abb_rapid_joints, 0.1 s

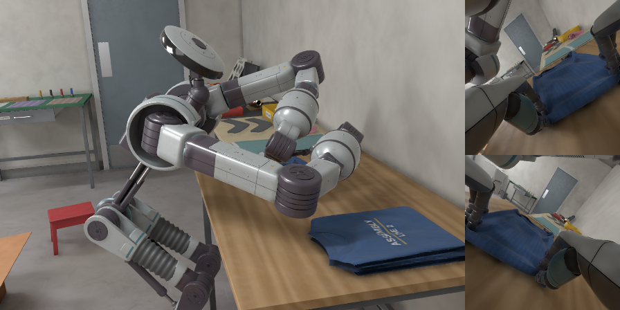R joints 111 29 -79 103 118 -61 -54, 589 139 27, -12 24 -96, -45 85 27, 0, tips 22 44 154, 30 63 155, 8 62 155. L joints 145 10 -115 124 -50 101 41, 404 40 27, -12 23 -97, 45 -85 -26, 0, tips 21 -46 153, 30 -64 155, 7 -64 154. Torso joints 271. Base. Camera 540 -1544 608, -16 95 -28, 99 15 -5
T_ROB_R: MoveAbsJ [111.3,28.8,-79.2,103.3,118.1,-60.7,-54.3], vmax, fine, tool0;
T_ROB_R: g_MoveTo 0.0;
T_ROB_R: Set_thumb [22.4,43.8,154.4];
T_ROB_R: Set_index [29.7,63.2,155.1];
T_ROB_R: Set_middle [8.4,62.0,154.5];
T_ROB_L: MoveAbsJ [145.2,10.0,-115.3,123.9,-49.9,100.8,41.0], vmax, fine, tool0;
T_ROB_L: g_MoveTo 0.0;
T_ROB_L: Set_thumb [21.5,-45.9,153.2];
T_ROB_L: Set_index [29.9,-64.4,154.9];
T_ROB_L: Set_middle [7.1,-64.4,154.0];
Set_torso [271.3];
Set_base [0.0,0.0,0.0];

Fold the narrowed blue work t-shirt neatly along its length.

T_ROB_R: MoveAbsJ [111.3,28.8,-79.4,103.2,118.0,-60.7,-54.3], vmax, fine, tool0;
T_ROB_R: Set_thumb [25.8,85.2,136.1];
T_ROB_R: Set_index [28.2,36.2,142.3];
T_ROB_R: Set_middle [6.9,50.1,148.1];
T_ROB_L: MoveAbsJ [145.0,10.0,-115.4,123.8,-50.1,100.7,40.9], vmax, fine, tool0;
T_ROB_L: Set_thumb [26.1,-82.3,136.6];
T_ROB_L: Set_index [28.1,-40.3,142.8];
T_ROB_L: Set_middle [6.9,-53.6,148.2];
Set_base [0.0,-0.2,0.0];
